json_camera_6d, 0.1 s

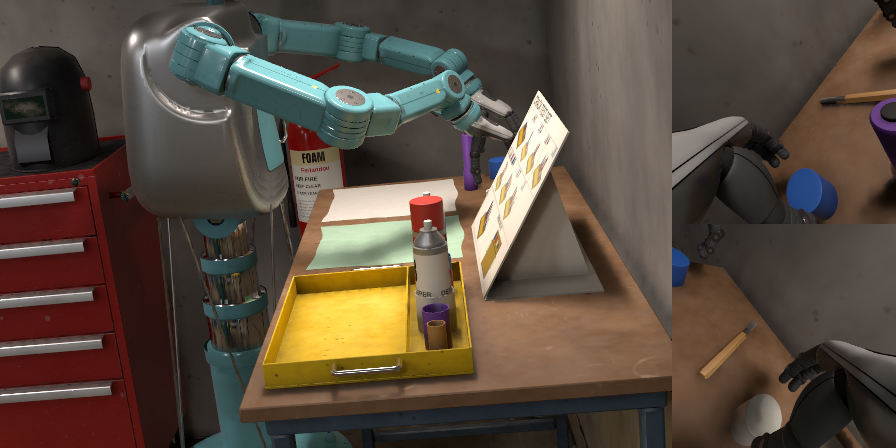R 338 -102 2173, 12 96 27, 98 -16 15, 67, tips 15 6 125, 21 87 126, 4 87 125. L 384 -183 2445, 12 96 26, -94 2 34, 67, tips 15 -6 125, 21 -87 125, 3 -88 126. Base. Camera 595, -12 -96 -27
{"right": {"position": [0.338, -0.102, 2.173], "rotation": [-0.187, -0.244, 0.952, 0.975, -0.161, 0.151], "gripper": 0.067, "thumb": [0.015, 0.006, 0.125], "index": [0.021, 0.087, 0.126], "middle": [0.004, 0.087, 0.125]}, "left": {"position": [0.384, -0.183, 2.445], "rotation": [-0.324, 0.289, -0.901, -0.938, 0.022, 0.345], "gripper": 0.067, "thumb": [0.015, -0.006, 0.125], "index": [0.021, -0.087, 0.125], "middle": [0.003, -0.088, 0.126]}, "base": [0.000, 0.000, 0.000]}

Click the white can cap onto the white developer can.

{"right": {"position": [0.339, -0.100, 2.174], "rotation": [-0.187, -0.244, 0.952, 0.975, -0.161, 0.151], "gripper": 0.067, "thumb": [0.015, 0.006, 0.125], "index": [0.021, 0.088, 0.125], "middle": [0.004, 0.087, 0.125]}, "left": {"position": [0.384, -0.183, 2.445], "rotation": [-0.324, 0.288, -0.901, -0.938, 0.022, 0.345], "gripper": 0.067, "thumb": [0.015, -0.006, 0.125], "index": [0.021, -0.087, 0.125], "middle": [0.003, -0.088, 0.126]}, "base": [0.000, 0.000, 0.000]}
